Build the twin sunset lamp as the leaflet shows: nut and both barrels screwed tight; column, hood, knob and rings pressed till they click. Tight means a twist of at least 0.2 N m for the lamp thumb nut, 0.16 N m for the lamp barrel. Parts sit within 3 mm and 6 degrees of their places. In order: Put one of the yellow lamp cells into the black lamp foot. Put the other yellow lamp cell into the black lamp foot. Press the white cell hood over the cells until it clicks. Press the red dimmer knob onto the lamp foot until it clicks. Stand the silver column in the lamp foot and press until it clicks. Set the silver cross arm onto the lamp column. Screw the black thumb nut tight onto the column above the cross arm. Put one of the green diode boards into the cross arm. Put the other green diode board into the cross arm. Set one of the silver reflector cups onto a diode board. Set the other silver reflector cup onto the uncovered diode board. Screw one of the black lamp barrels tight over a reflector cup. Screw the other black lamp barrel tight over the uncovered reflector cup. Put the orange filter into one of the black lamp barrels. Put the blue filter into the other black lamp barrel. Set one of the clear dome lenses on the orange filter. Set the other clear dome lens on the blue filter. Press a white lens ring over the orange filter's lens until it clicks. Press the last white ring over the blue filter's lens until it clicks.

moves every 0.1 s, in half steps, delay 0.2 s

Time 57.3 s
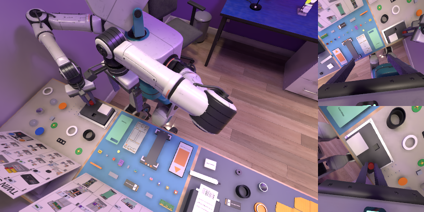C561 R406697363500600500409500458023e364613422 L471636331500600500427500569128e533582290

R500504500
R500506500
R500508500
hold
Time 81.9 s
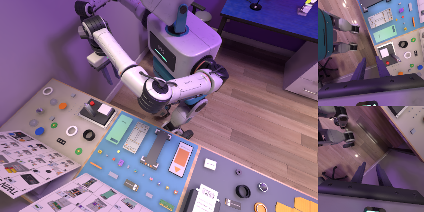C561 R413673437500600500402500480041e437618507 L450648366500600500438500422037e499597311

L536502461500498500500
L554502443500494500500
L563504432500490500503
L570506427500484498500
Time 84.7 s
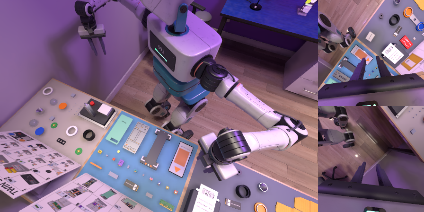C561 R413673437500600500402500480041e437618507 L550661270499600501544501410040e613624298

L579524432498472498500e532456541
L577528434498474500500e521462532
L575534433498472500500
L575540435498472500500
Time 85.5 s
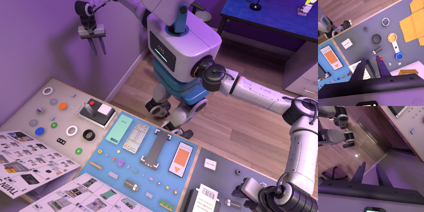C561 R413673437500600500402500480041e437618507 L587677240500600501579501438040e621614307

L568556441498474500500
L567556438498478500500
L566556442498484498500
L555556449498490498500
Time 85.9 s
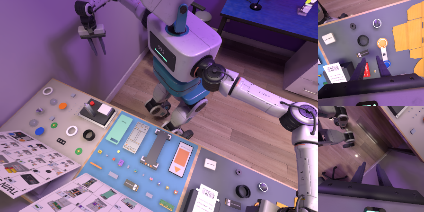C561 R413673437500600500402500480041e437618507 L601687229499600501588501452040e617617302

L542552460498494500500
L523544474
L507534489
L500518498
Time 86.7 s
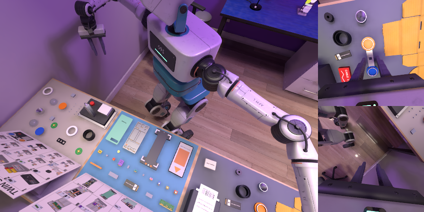C561 R413673437500600500402500480041e437618507 L611700221500600500590500457040e610621295

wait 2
L496514498500500500496
L494530497
L494532499
L500524500
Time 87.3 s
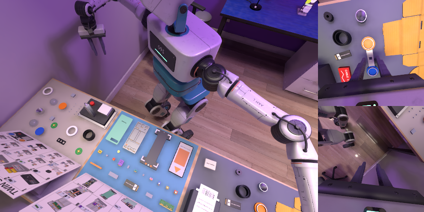C561 R413673437500600500402500480041e437618507 L610702220500600500590500457039e610621294

L500514500
hold
hold
L500498500500502500479
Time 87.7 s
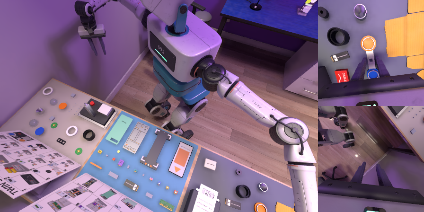C561 R413673437500600500402500480041e437618507 L610707220500600500590500457036e609622293

hold
hold
hold
hold
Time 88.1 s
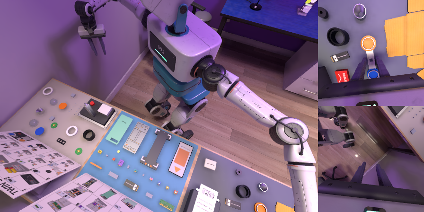C561 R413673437500600500402500480041e437618507 L610707220500600500590500456025e609622293

hold
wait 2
L498476502
L493450505500504500500
L478430522500520500500e529488527
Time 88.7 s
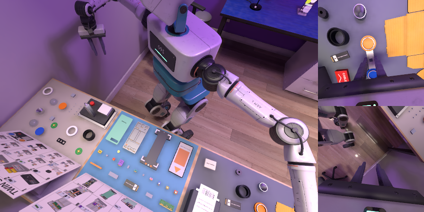C561 R413673437500600500402500480041e437618507 L610703220500600500590500456025e609621294

L458424540500536500500
L444428555500548500500
L437436562502554500500
L433440565502556500500
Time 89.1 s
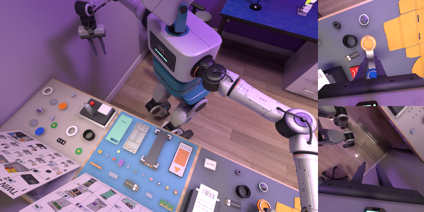C561 R413673437500600500402500480041e437618507 L600688229501600499573499432025e617618302

L431442565504558502500e519496526
L429442565504558502500
L429444565502556500500
L425452567502558500500
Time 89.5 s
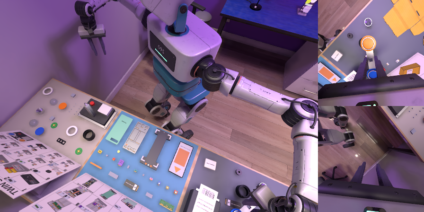C561 R413673437500600500402500480041e437618507 L585675243500600499538499408025e622615308

L421462566504558500500
L422484558504552500500
L431506547502544500500e490514483
L455522530502528502500e493510489
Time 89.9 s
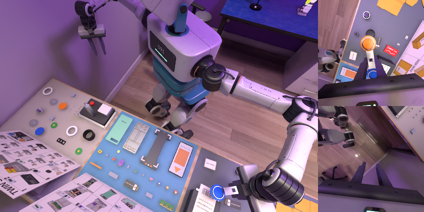C561 R413673437500600500402500480041e437618507 L570669255501600499503499400025e621615308

L478526514502512502500e498502498
L493518505
L498506500
L500500500
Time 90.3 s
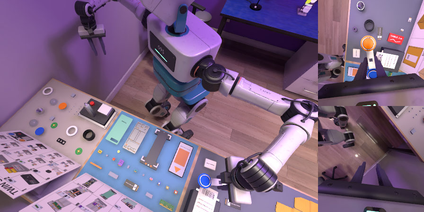C561 R413673437500600500402500480041e437618507 L564673259500600500490500401025e621616307

hold
B500500499
B500500492
B500500478
R500500502 B500500463
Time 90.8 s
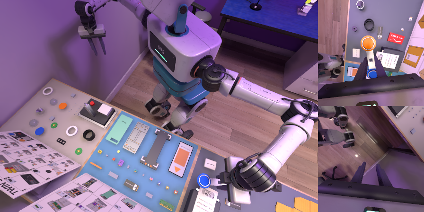C561 R413673439500600500402500482041e438618508 L561673258500600500488500401025e620616306

L498498500 B500500450
R500500502 L496498500 B500500439
B500500432
R500500502 B500500430
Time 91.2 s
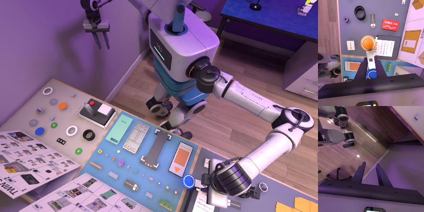C561 R420673459500600500400500498041e453619521 L536673256500600500472500404025e604616295

L500500500 B500500431
B500500435
B500500442
B500500453
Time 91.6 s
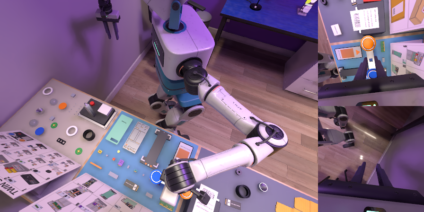C561 R432673482500600500402500518041e478619536 L505673259500600500453500412025e578616283

L502498499 B500500467
R499500498 B500500483
L502500499 B504500495
R499500498 L504500499 B514500501
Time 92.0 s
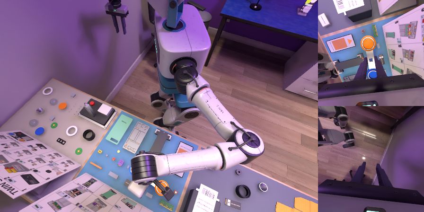C561 R439673490499600500404500527041e492619541 L492673262500600500446500416025e564616279

B529500501
B543500500
B553500499
B557500499
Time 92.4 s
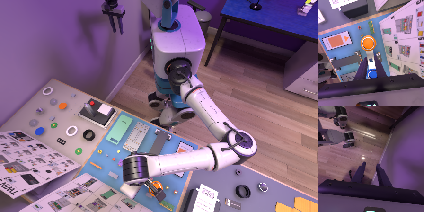C561 R427673488499600500404499527041e481619540 L482673261500600500446500416025e554616278

B556500499
B551500500
B541500500
B528500500
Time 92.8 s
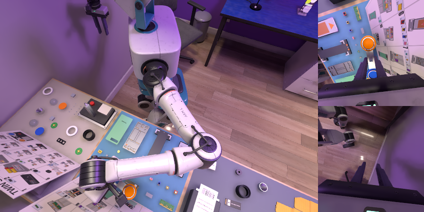C561 R403673486500600500404500527041e457618537 L457673258500600500446500416025e530616275

B512500500
B502500504
B498500513
B499500524
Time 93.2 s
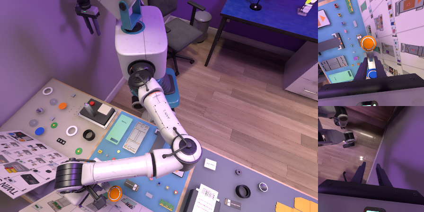C561 R395673484500600500404500526041e448618536 L450673257500600500446500416025e522616274

R497500499 B500500535
B501500545
R499500498 L502498499 B501500553
B500500561
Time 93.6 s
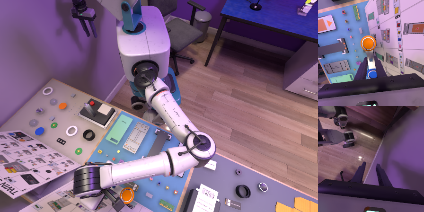C561 R388673474500600500401500517041e436618531 L466673253500600500455500411025e536616278

R500500498 L502500500 B500500568
B500500573
B500500576
B500500578
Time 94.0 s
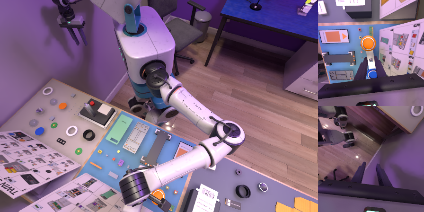C561 R376673451500600500400500496041e411618517 L497673251500600500474500404025e561616290

R500500500 B500500578
B500500577
B500500574
B500500570
